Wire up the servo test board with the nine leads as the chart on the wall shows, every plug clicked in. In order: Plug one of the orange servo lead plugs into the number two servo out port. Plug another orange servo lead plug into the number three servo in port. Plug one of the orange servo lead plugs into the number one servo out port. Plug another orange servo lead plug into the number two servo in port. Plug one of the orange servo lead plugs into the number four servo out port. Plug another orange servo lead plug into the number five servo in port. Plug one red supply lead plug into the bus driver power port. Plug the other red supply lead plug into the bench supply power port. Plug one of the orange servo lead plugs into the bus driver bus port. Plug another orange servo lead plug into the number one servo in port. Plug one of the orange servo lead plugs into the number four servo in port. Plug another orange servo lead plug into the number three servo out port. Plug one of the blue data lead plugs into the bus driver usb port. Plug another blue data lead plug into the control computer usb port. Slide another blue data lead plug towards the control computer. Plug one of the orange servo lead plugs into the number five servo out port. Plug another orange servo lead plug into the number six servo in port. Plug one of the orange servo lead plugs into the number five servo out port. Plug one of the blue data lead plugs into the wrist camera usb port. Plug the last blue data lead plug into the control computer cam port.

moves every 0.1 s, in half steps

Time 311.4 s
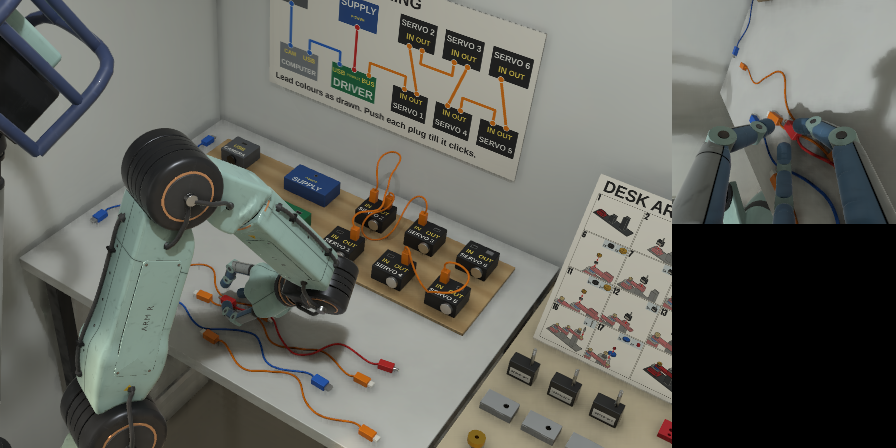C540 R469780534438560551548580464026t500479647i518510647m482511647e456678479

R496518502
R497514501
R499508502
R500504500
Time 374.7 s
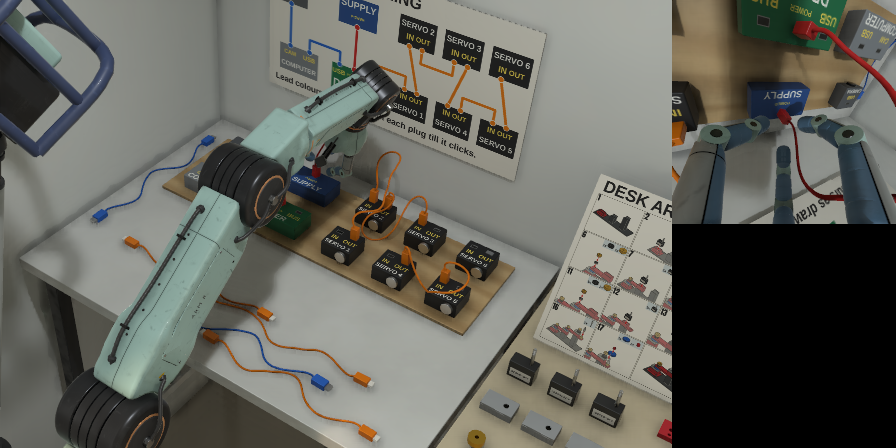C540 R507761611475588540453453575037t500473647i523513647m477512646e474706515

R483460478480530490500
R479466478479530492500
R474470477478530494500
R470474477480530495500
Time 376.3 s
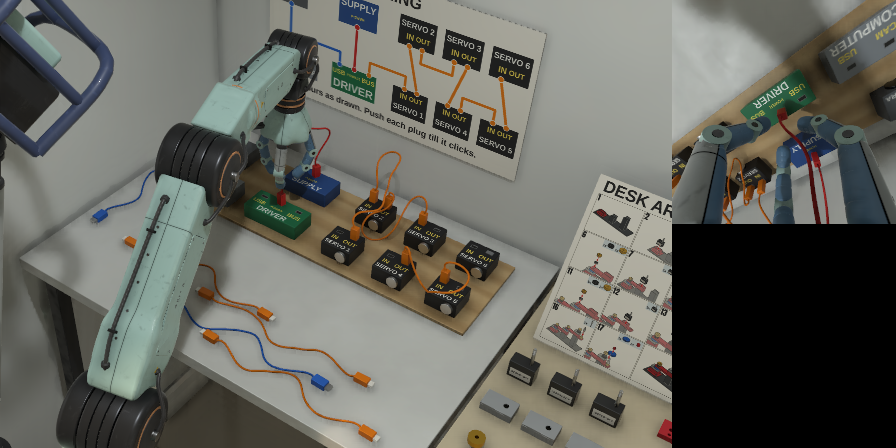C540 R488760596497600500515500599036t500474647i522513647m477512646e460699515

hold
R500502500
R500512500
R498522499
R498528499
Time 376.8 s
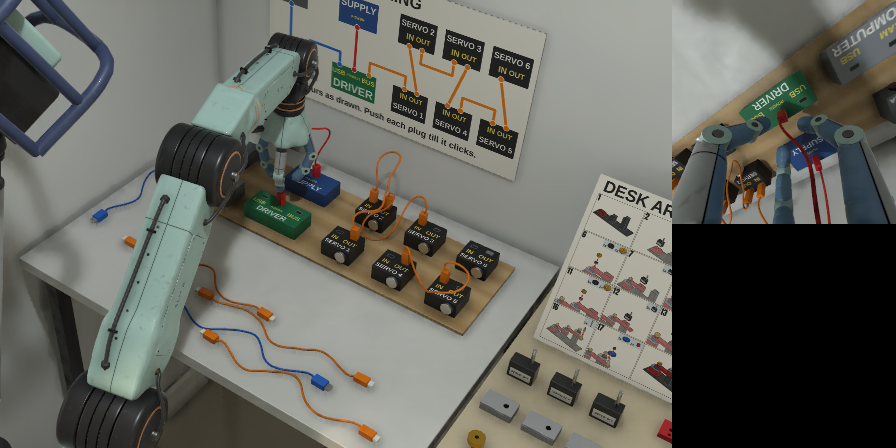C540 R488763596497600500515500599036t500474647i522513647m477512646e460699515

R499528502
R499528502
R498528499
R498524499
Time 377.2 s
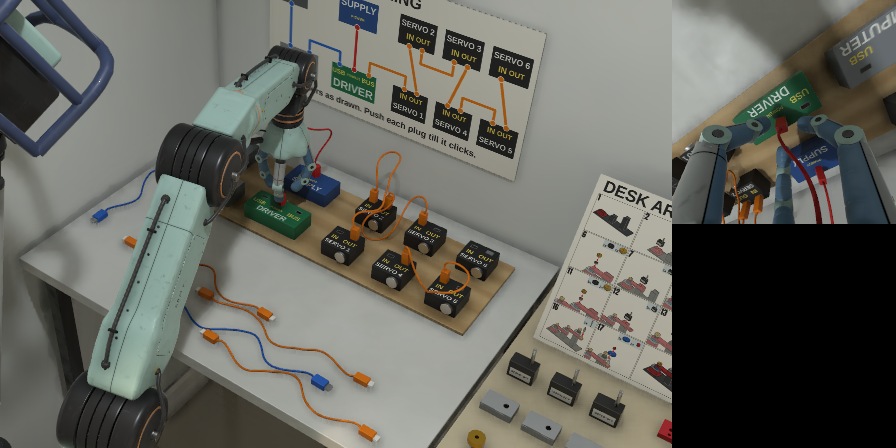C540 R488769596497600500515500599036t500474647i522513647m477512646e460699515

R500516500
R500510500
hold
hold
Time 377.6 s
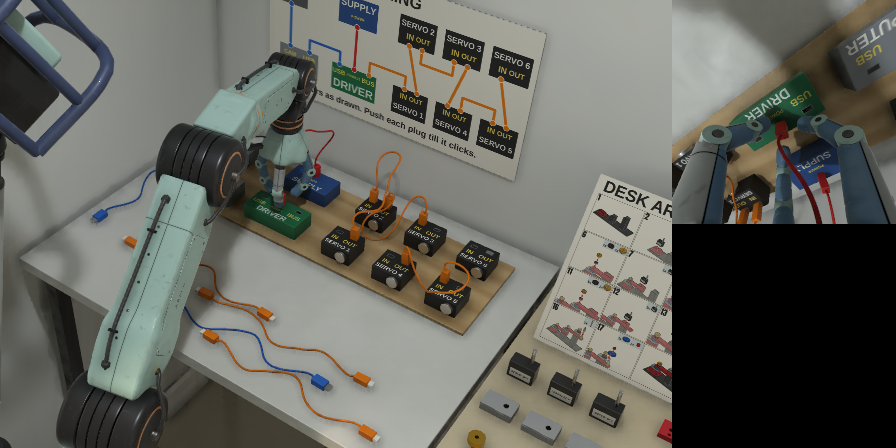C540 R488771596497600500515500599036t500474647i522513647m477512646e460699515

hold
Rt500506499i496498500m504498500
hold
Rt500505500i496497500m504498500
Rt500504500i496497500m504498500
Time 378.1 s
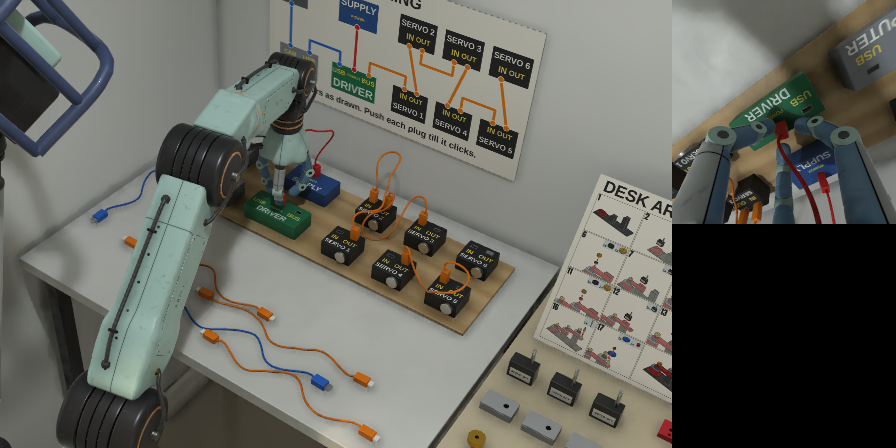C540 R488771596497600500515500599026t500480646i519511647m481510646e460699515

Rt500504500i496497500m504498500
Rt500505500i496498500m504498500
Rt500499500i495498500m504498500
Ri495498500m504498500
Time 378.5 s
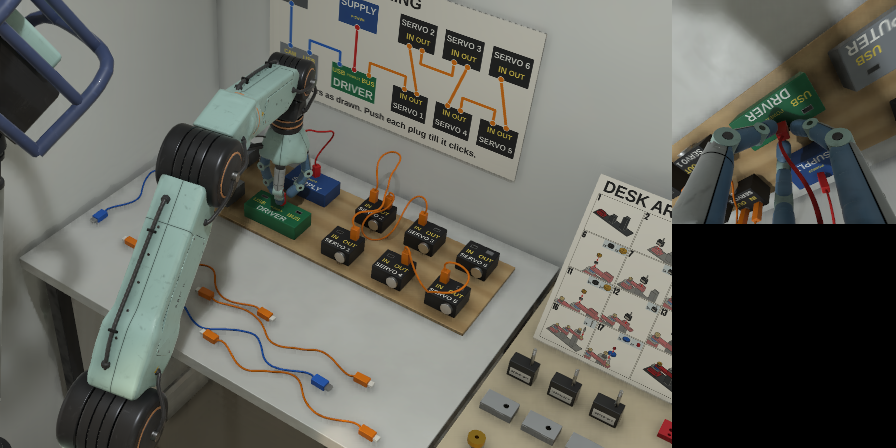C540 R488771596497600500515500599018t500482647i514508647m485508646e460699515

Ri495497500m504498500
Ri495497500m504498500
Ri495497500m504498500
Ri499499500m504498500
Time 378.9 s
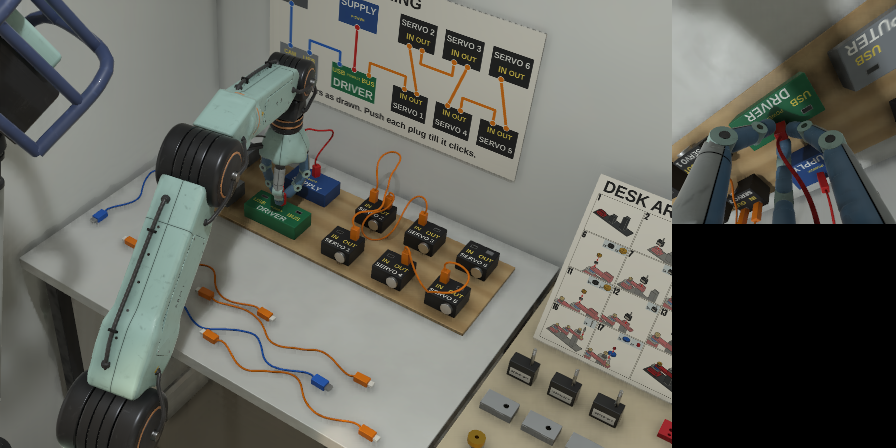C540 R488771596497600500515500599013t500481647i509505647m489506647e460699515

Rt500501500i498499499m501499500
Rt500506498i492495495m507496496
Rt500511495i485492491m513493491
Rt500514493i482490487m517490488
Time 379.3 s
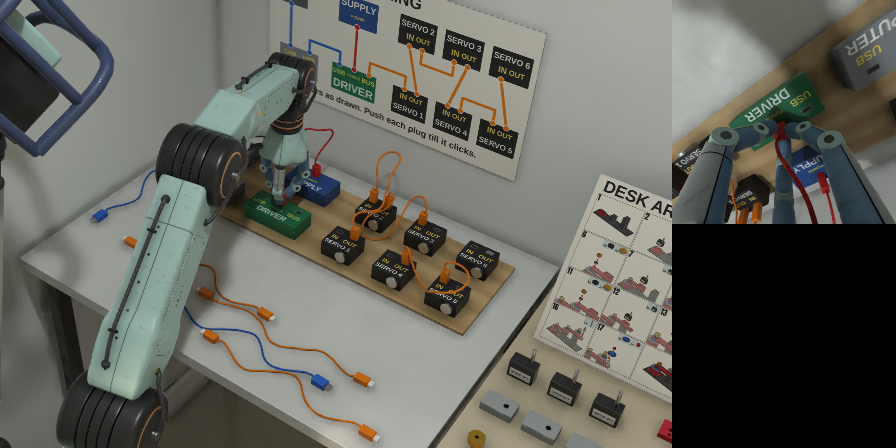C540 R488771596497600500515500599008t500483646i508504646m491505646e460699515

Ri483491489
Rt500511495i485491490m515491490
Rt500511495i485492490
hold
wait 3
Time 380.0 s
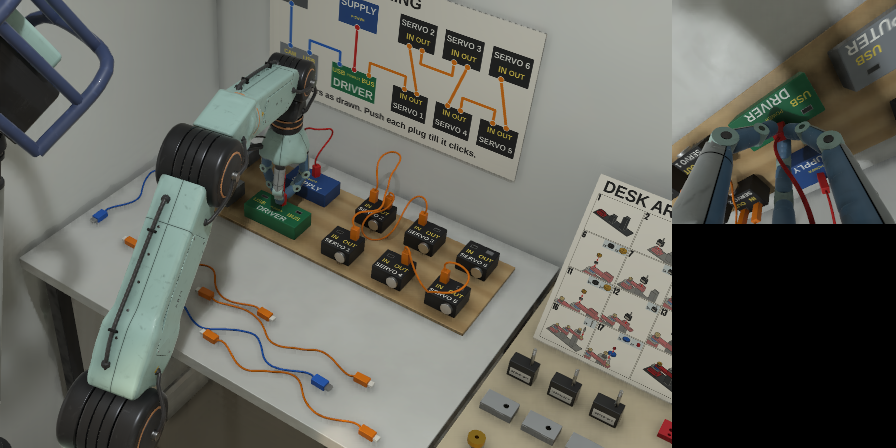C540 R488772596497600500515500599007t500483646i507503646m491505646e460699515

R501496498
hold
hold
R502498501
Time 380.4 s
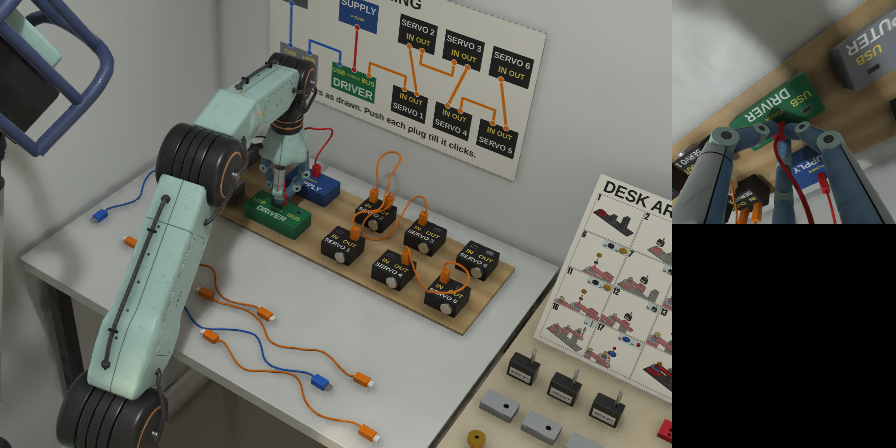C540 R488771596497600500515500599007t500483646i507503646m491505646e460699515

R504500500
R504502500i485493491
R503506499t500512494i483493490m516490489
R503508499t500514493i481492488m518489487
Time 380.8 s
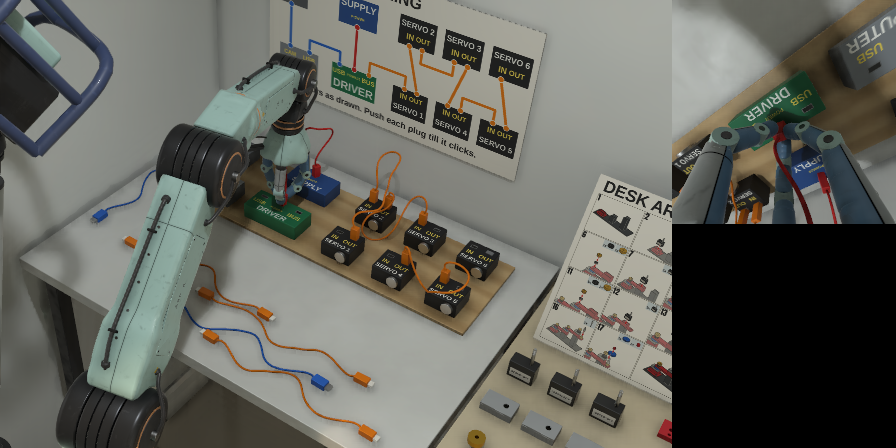C540 R488772596497600500515500599007t500484645i507503645m491505646e460699515

R500510500t500516492i479491486m520488485
R500512500t500516491i478490484m521487484
R500512500i479490485
R501512498
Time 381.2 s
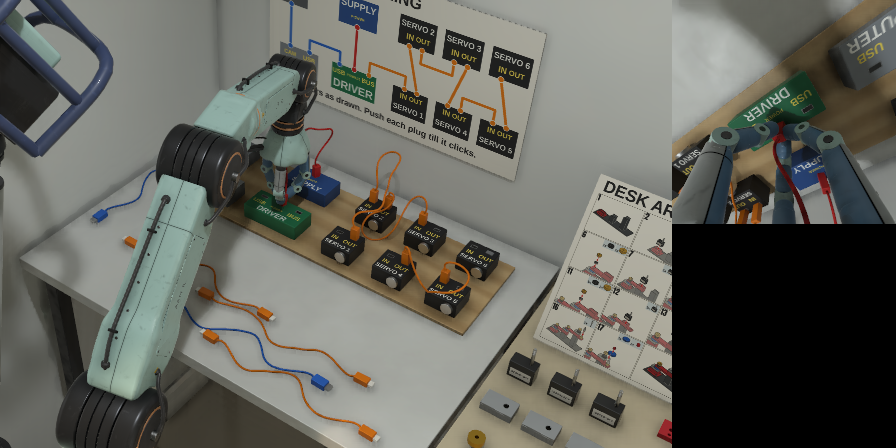C540 R488772596497600501515500599006t500485645i506503645m491505645e460699515

hold
hold
R500506500t500508496i489495494m511493493
R500500500t500500501i499500500m501500500
R500498500t500498500i502501500m498501500
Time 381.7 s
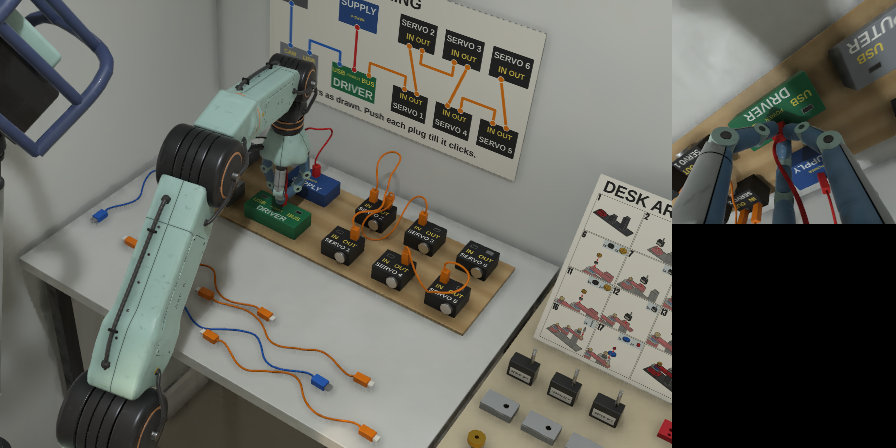C540 R488772596497600500515500599007t500484645i507503645m491506646e460699515

R501498498t500496500i503502500m497502500
R501498498t500494500i510506500m492504500
R500498500t500493500i512507500m491505500
R500498500t500497501i510506501m493503501
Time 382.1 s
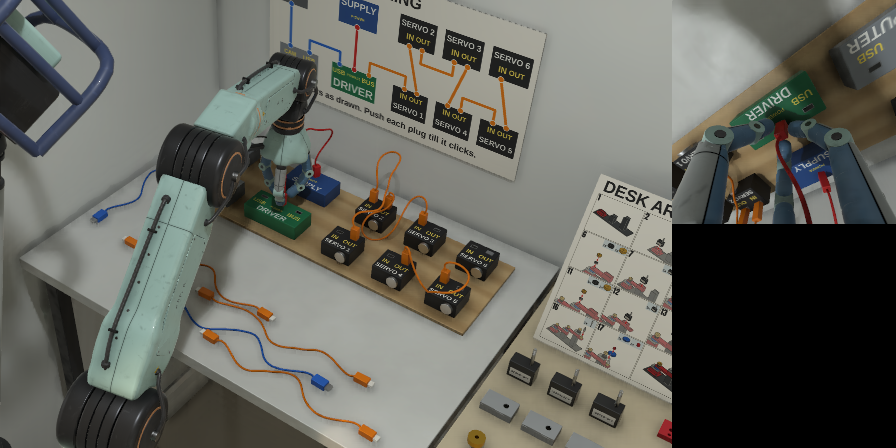C540 R488771596497600500515500599023t500477646i515508645m484509646e460699515

R500496500t500501501i504503501m497502501
R500490500
R499484502
R499474502
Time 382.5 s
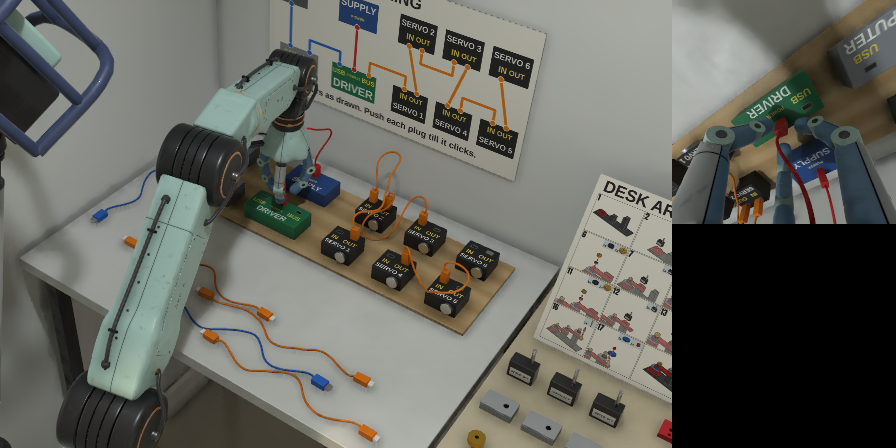C540 R488769596497600500515500599028t500478647i519511646m481511647e460699515

R500466500
R500458500
R500458500
R500472500
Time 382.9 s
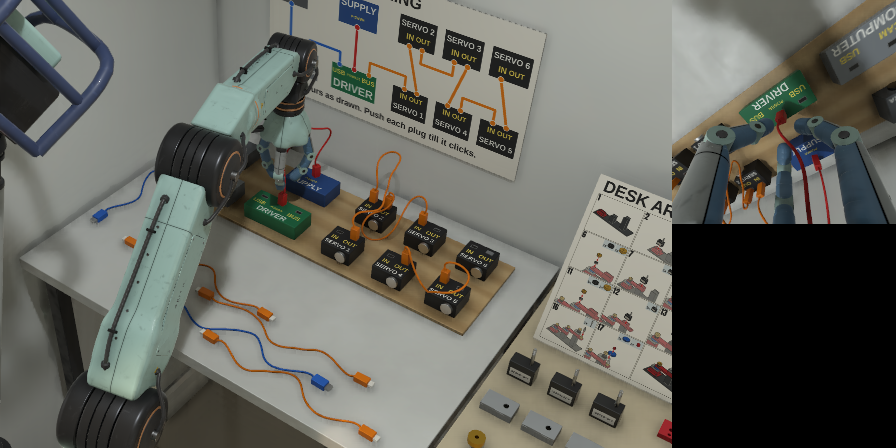C540 R488761596497600500515500599028t500478647i519511646m481511647e460698515

hold
hold
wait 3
R500502500
hold
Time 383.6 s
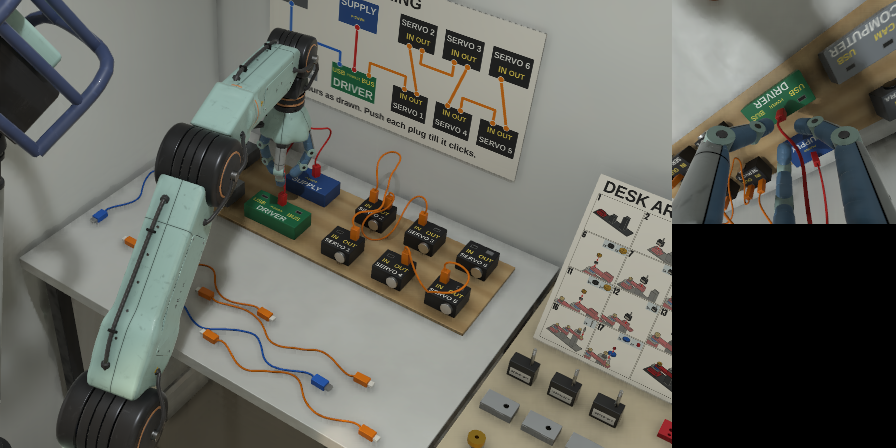C540 R488760596497600500515500599028t500478647i519511646m481511647e460699515

hold
hold
R502510501500516500500
R502520501500530500500
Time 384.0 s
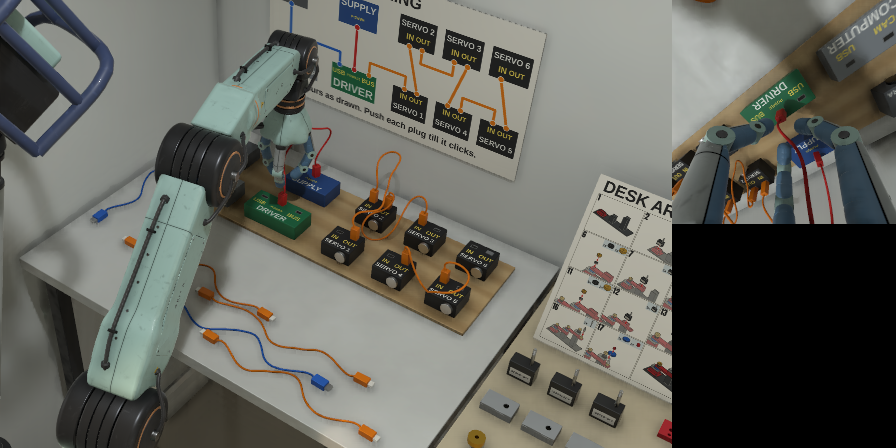C540 R488761596497600500523500597028t500478647i519511646m481511647e460699515

R503524499500534500500
R501522498500534500500
R501522498500534500500
R503522499500534500500
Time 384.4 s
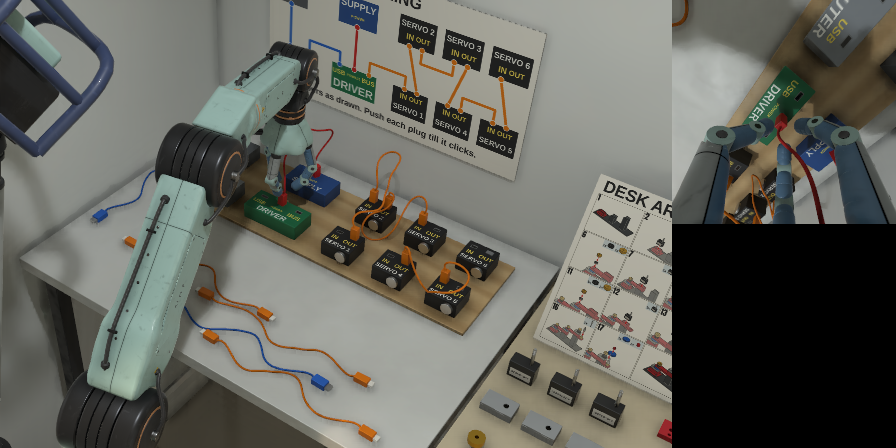C540 R488766596497600501547501588028t500478647i519511646m481511647e460698514

R503522499500536500500
R503522499500532500500
R501520498500520500500
R500516500
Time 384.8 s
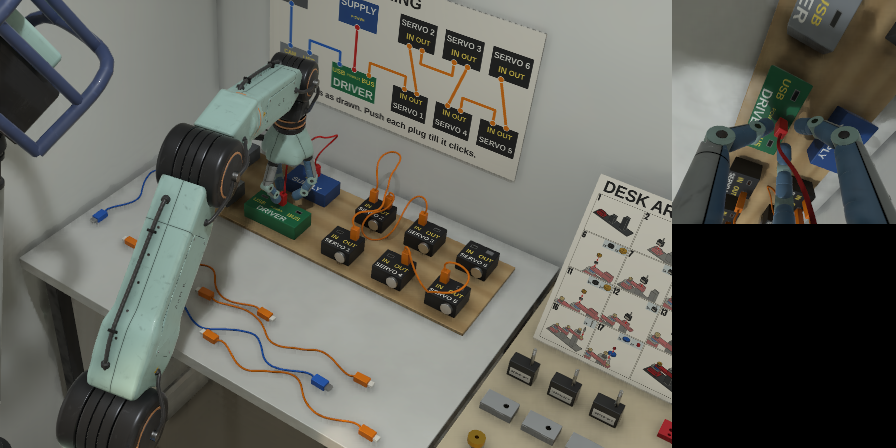C540 R489771596497600502563501578028t500478647i519511646m481511647e460698514

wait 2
R500500500
hold
Rt500505500i496498500m505497500
hold
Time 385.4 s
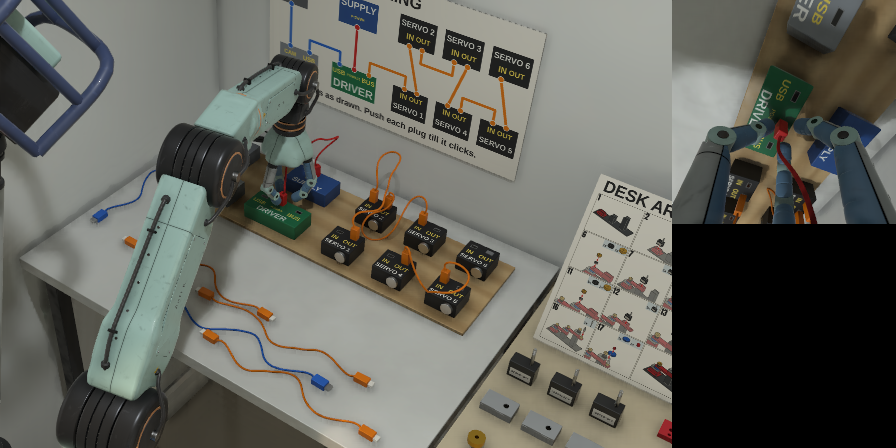C540 R489772596497600502563501578024t500481647i518510646m483510647e460698514

Rt500505500i496498500m505497500
Rt500505500i496498500m505497500
Rt500501500i496498500m505497500
Rt500499500i496497500m505497500
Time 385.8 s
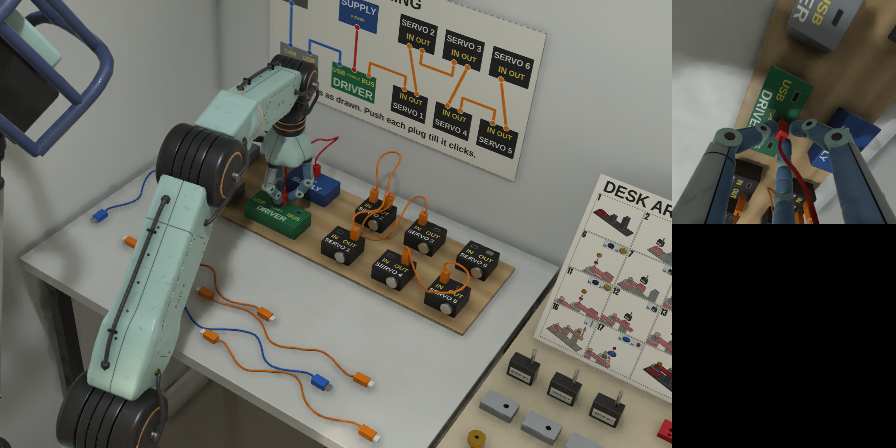C540 R489772596497600502563501578015t500484647i513508647m488507647e460698514

Ri496497500m501499499
Rt500502500i500499500m502499499
Rt500511495i490495494m512493493
Rt500518491i482490488m521488487
Rt500518490i480489486m521487485
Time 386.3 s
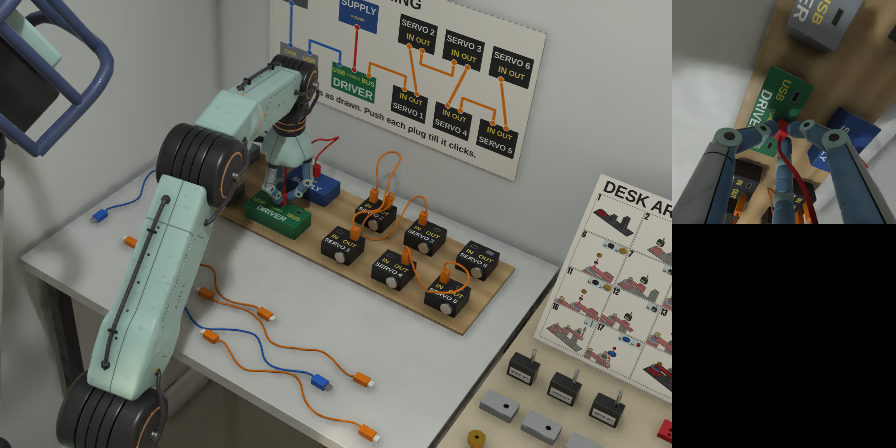C540 R489772596497600502563501578010t500485646i511507646m491506646e460698514

Rt500517491i482489487m520487486
Ri482489488m519487487
Ri484488489m515487489
Rm511486491
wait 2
Rm510485490
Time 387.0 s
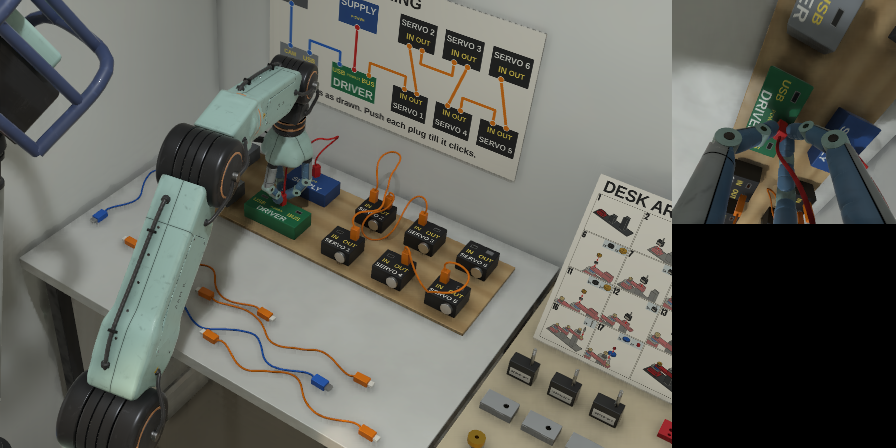C540 R489772596497600502563501578007t500485646i509506645m496506645e460698514

R500496500
hold
Rt500518490i485487488m509484490
hold
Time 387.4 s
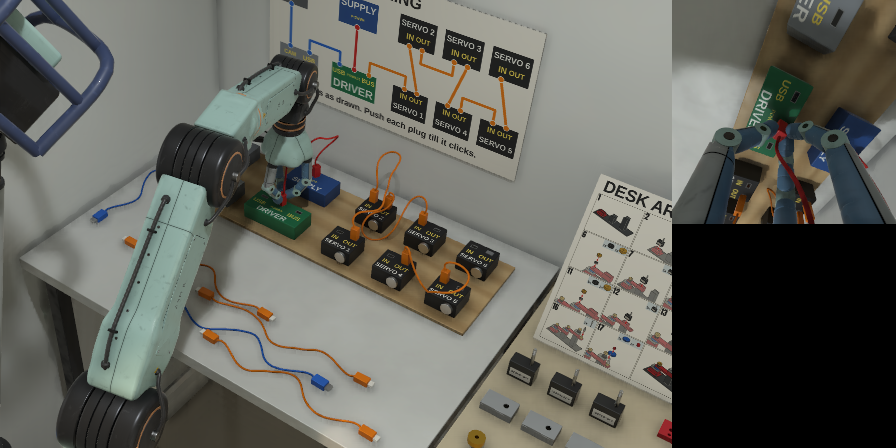C540 R489772596497600502563501578007t500484647i509506645m495506645e460698514

hold
R500500500t500519490i485488489m508484491
R499502502
R497504501
R497508501t501520489i486488489m507484491
